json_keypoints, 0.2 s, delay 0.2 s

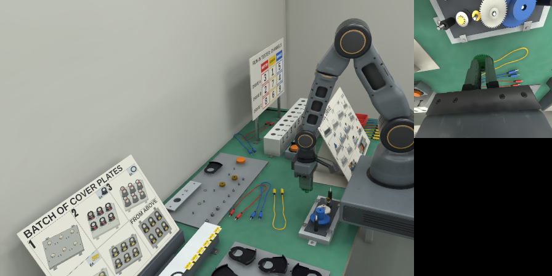R 326 60 118, -1 -1 -100, 0 100 -1, 13. Base. Camera -16 1154 878, 50 -75 -44, -85 -51 -11
{"arm": {"points": [327.2, 60.8, 238.1, 326.0, 43.7, 118.3, 326.0, 76.3, 118.0]}, "base": [0.0, 0.0, 0.000]}

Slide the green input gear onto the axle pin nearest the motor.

{"arm": {"points": [323.9, 61.4, 238.8, 323.9, 47.5, 118.9, 323.8, 73.5, 118.7]}, "base": [-65.8, 0.0, 0.001]}
